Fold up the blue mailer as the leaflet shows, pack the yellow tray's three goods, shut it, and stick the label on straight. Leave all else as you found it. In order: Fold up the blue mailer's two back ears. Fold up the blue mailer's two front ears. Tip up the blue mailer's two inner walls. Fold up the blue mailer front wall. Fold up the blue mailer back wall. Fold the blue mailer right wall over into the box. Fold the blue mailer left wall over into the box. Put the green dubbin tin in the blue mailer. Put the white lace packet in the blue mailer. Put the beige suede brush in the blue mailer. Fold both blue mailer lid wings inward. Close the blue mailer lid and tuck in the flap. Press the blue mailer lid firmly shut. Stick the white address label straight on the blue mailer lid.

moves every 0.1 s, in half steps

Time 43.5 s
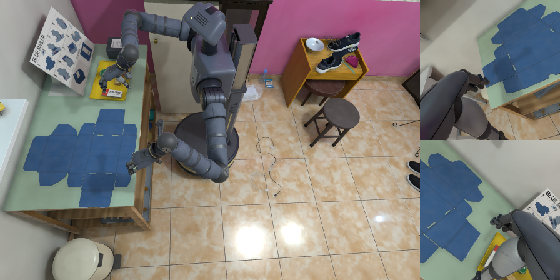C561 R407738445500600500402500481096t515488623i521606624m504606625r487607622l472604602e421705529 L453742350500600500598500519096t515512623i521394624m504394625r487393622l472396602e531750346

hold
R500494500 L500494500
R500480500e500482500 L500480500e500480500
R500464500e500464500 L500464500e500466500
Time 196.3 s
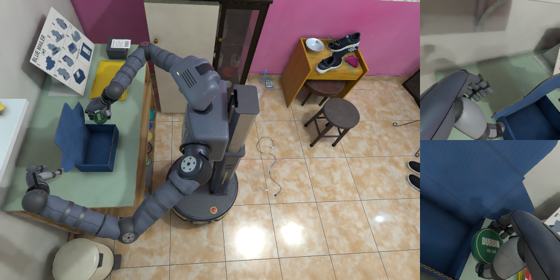C561 R387764416496600500400496496063t514511624i521590628m504589626r488587621l473586610e439725497 L366735338521569570598483487055t515488624i521418625m504417625r488420622l473419609e446740283

R502500396 Lt500495500i500505500m500505500r500505500l500505500
R503502398 Lt500496500i500505500m500505500r500504500
R503502398 Lt500497500i500505500m500505500r500505500l500504500
R502500396e463496405 Lt500497500i501505500m500505500l500503500
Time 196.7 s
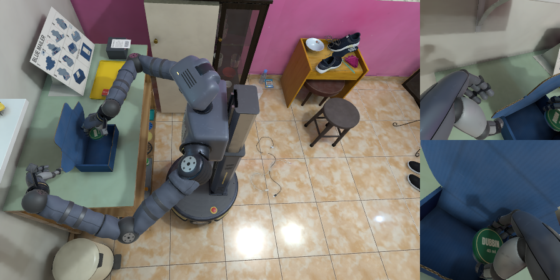C561 R387764396496600500400496496063t514511624i521590628m504589626r488587621l473586610e428727477 L366735338521569570598483487044t515482624i520424625m504423625r488424622l473423609e446740283

R502500396t500516498 Lt500497500i501505500m500505500r500505500l500505500
R503500398 Lt500497500i500505500m500505500
R503500403 Lt500496500m500504500
R501500440 Lt500496500m500501500
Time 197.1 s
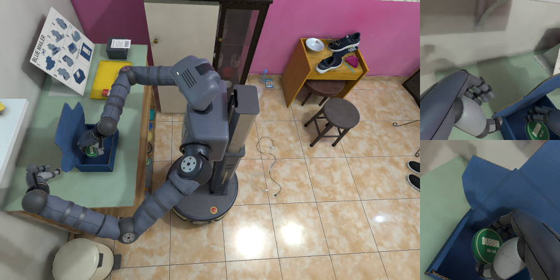C561 R388765372497600500400497496063t515512624i521591628m504589626r488587621l473586610e423726455 L366735338521569570598483487033t515477624i521430625m504429625r488429622l473428609e446740283

Lt500498500m500501500
Lt500496499i500503499m500502499
R501498504 Lt499500500i500499500m500501500
Lt500501500i500499500
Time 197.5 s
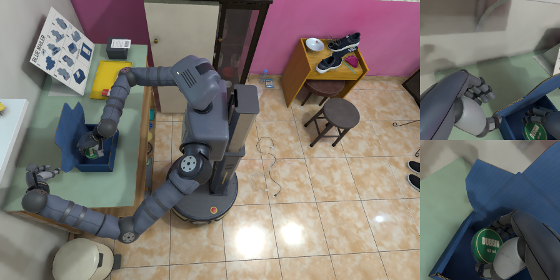C561 R388765371496600499400496496063t515512624i521591628m504589626r488587621l473587610e423726453 L366735338521569570598483487029t515475624i521431625m504430625r488429622l473428609e446740283

hold
hold
L502498499
hold
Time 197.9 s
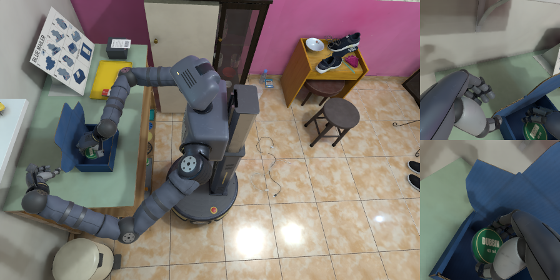C561 R388764371496600499400496496063t515512624i521591628m504589626r488587621l473587610e423726453 L366735338521569570598483487031t515476624i521430625m504430625r488429622l473428609e446740283

hold
hold
R496534501
R493568501502502499500e506530501
R490584500e507534499
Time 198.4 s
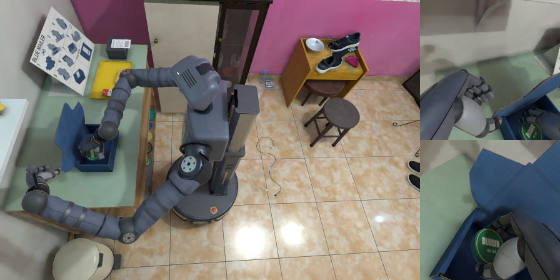C561 R387772371497600500400497497063t515512624i521591628m504589626r488587621l473587610e423730453 L366735338521569570598483487031t515476624i521430625m504430625r488429622l473428609e446740283

R492578499e508534497
R494564499
R498546501
R500534500
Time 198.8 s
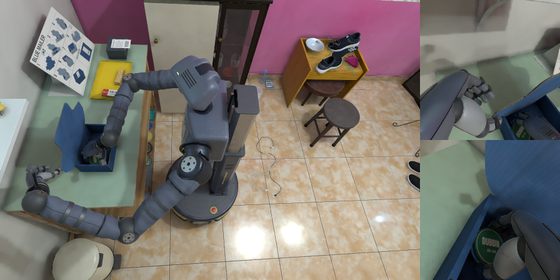C561 R385786371497600500400497497063t515512624i521591628m504589626r488587621l473587610e425736452 L366735338521569570598483487031t515476624i521430625m504430625r488429622l473428609e446740283

R500528500
R500514500
hold
hold
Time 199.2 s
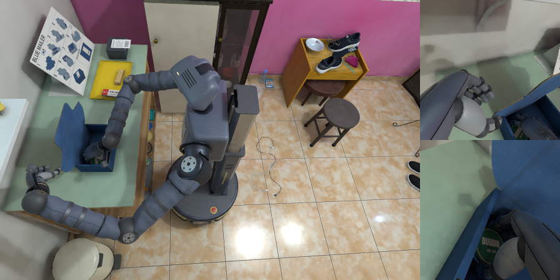C561 R385790371497600500400497497063t515512624i521591628m504589626r488587621l473587610e426738452 L366735338521569570598483487031t515476624i521430625m504430625r488429622l473428609e446740283

Rt501511499m500488498
Rt500504500i500499500m500496500l500501500
Rt500499500i500501500m500501500r500501500
Rt499498500i500503500m500502500r500503500l500502499
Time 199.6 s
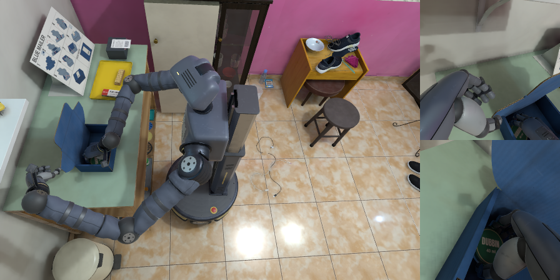C561 R385790371497600500400497497065t515510624i521591628m504590626r488587621l473588610e426738452 L366735338521569570598483487031t515476624i521430625m504430625r488429622l473428609e446740283

Rt499497500i500504500m500503500r500504500l500503499
Rt500496500i500504500m500504500r500505500l500504499
Ri500501500
Ri500497501m500501500
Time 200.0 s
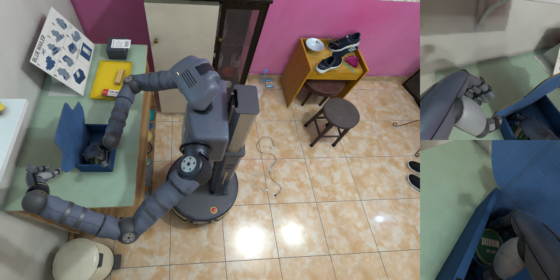C561 R385790371497600500400497497073t515507624i521595627m504594626r488593621l473591608e426738452 L366735338521569570598483487031t515476624i521430625m504430625r488429622l473428609e446740283

R500494500t500497500i500498500r500503500l500502499
R503466500t500493500i500500499r500502500l500503499
R506436501i500501498l499504498e490466500
R508422504i500501498e489458506
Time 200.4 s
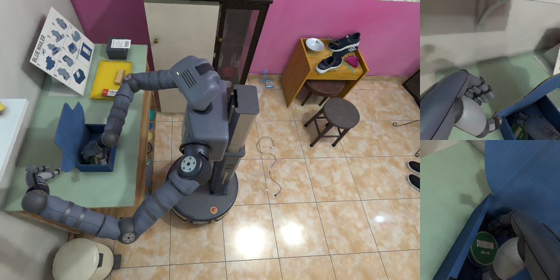C561 R386783371497600500400497497078t515501624i521593627m504594626r488595621l473593608e425735453 L366735338521569570598483487031t515476624i521430625m504430625r488429622l473428609e446740283

R510420510e492460512
R514422514i500501499e493462513
R514428514m500500499e494464512
R509456508i500501500l500504498
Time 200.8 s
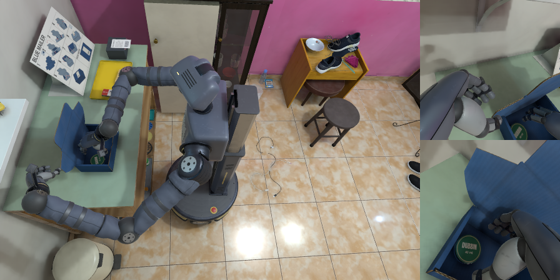C561 R389766374497600500400497497079t515499624i521594625m504594626r488595621l473592608e423727455 L366735338521569570598483487031t515476624i521430625m504430625r488429622l473428609e446740283

hold
hold
hold
R501500543500488500500t500504500i500498500m500499500r500499500l499502499
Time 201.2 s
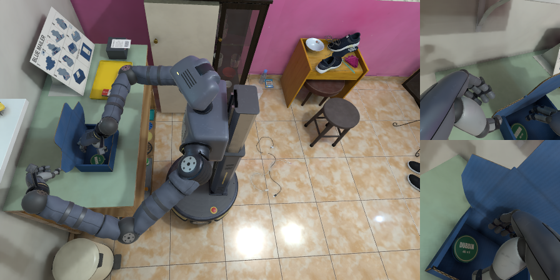C561 R389764374497600500400497497080t515499624i521594625m504594625r488595621l474592608e423726456 L366735338521569570598483487031t515476624i521430625m504430625r488429622l473428609e446740283

R500498587500478500500t500508501i500496501m500497501r500497500l499501500
R498498606500474500500t500503500i500499500m500499500
R498498604500474500500t500507500i500496500m500497500r500496500l499500500e540494619
R498498601499474498500t500499500i500502500m500500499
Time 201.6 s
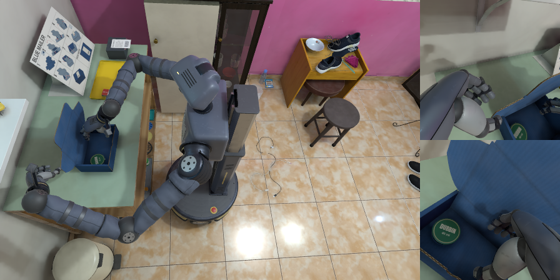C561 R388764395496600500402496479071t515505625i521591626m504592625r488592621l473592608e429726479 L366735338521569570598483487031t515476624i521430625m504430625r488429622l473428609e446740283

R499496598500474500500t500505500i500498500m500497500r500497500l500498501
R500498600500474500500t500499500i500498500m500497501 L500500500
R498500601502472499500t500503500i500499500m500499501r500497500l500498501
R497500602502470499500t500509500i500496500m500497500
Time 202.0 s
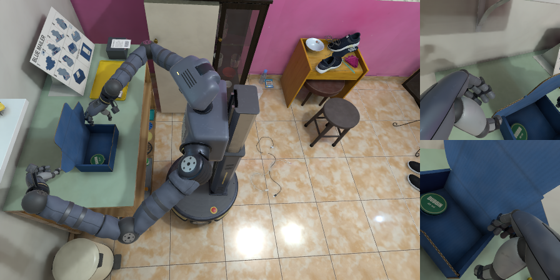C561 R388763416497600499409497459067t515507625i521590626m504589626r488588621l472590609e443725501 L366735338521569570598483487031t515476624i521430625m504430625r488429622l473428609e446740283

R497502599500468500500t500501500m500496500r500498500l500498500e575482576
R497504597499466498500e574486564
R496504598500462500500t500499500i500501500m500499500r499498500l500499500e568492551
R495508596500458500500t500506500i500499500m500499500
